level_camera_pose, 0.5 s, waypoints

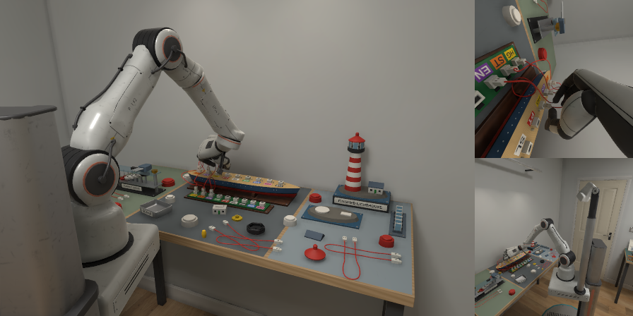R -89 439 1342, 26 68 68, -89 -10 44, 6, tips 25 47 155, 25 86 157, 9 62 105, -14 57 94, -30 55 85. Base. Camera 534, -1 29 96, 100 2 0
R478610586526568568411490544006t500500500i500500500m500500500r500500500l500500500 B500500500

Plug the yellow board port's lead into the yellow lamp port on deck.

R478610585526568568411490544000t500508500i502488500r500501500
